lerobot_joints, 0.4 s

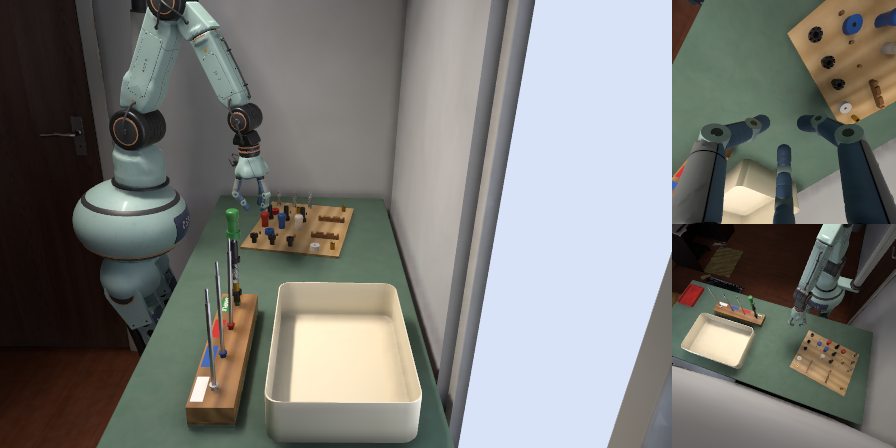R joints 17 13 135 6 23 -37, 341 -101 195, 9 -1 -100, 96 25 9, 37, tips 0 -27 147, 23 13 146, -23 13 147. Torso joints 319. Base. Camera 528 -1519 776, 3 91 -41, 100 -2 3
{"j1.pos": 17.1, "j2.pos": 13.1, "j3.pos": 135.3, "j4.pos": 5.8, "j5.pos": 22.6, "j6.pos": -36.8, "grip.pos": 26, "thumb_x.pos": 0.0, "thumb_y.pos": -27.0, "thumb_z.pos": 147.1, "index_x.pos": 22.6, "index_y.pos": 12.9, "index_z.pos": 146.4, "middle_x.pos": -22.8, "middle_y.pos": 13.4, "middle_z.pos": 146.7, "t1.pos": 319.2, "forward.pos": 0.0, "left.pos": 0.0, "turn_left.pos": 0.0}

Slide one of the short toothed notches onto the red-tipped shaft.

{"j1.pos": 4.3, "j2.pos": 25.2, "j3.pos": 131.7, "j4.pos": 0.6, "j5.pos": 18.2, "j6.pos": -23.5, "grip.pos": 26, "thumb_x.pos": 0.0, "thumb_y.pos": -27.5, "thumb_z.pos": 146.7, "index_x.pos": 22.5, "index_y.pos": 12.9, "index_z.pos": 146.6, "middle_x.pos": -23.2, "middle_y.pos": 13.5, "middle_z.pos": 146.8, "t1.pos": 319.2, "forward.pos": 0.0, "left.pos": 0.0, "turn_left.pos": 0.0}
